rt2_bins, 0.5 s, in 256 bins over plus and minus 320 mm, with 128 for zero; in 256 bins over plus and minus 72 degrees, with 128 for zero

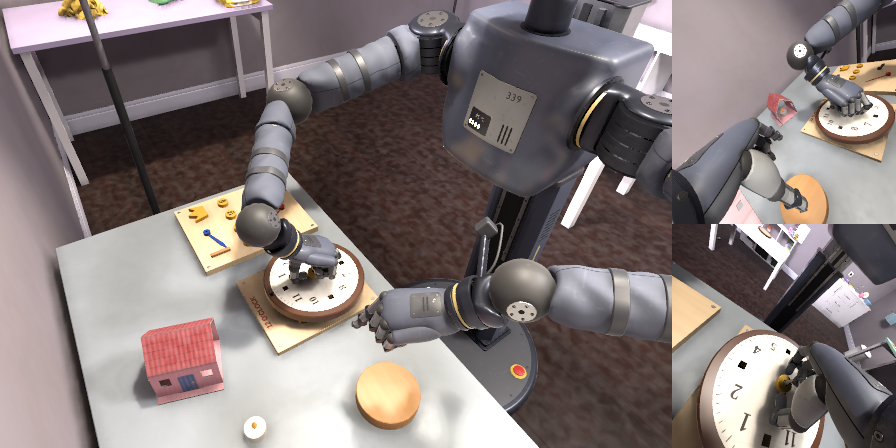R 472 -77 34, 0 1 -100, -99 15 0, 18, tips 17 24 106, 17 69 108, 7 44 74, -10 40 66, -22 39 60. L 487 162 155, -1 -27 -96, -79 59 -16, 64, tips 15 7 124, 15 -99 126, 6 -44 74, -10 -40 66, -22 -39 59. Base. Camera 787 428 726, -43 -60 -68, -82 58 1

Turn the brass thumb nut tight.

0 128 128 128 128 128 148 223 128 127 128 128 127 128 128 128 128 128 128 128 128 128 128 128 128 128 128 128 128 84 128 128 128 128 128 128 128 128 128 128 128 128 128 128 128 128 128 128
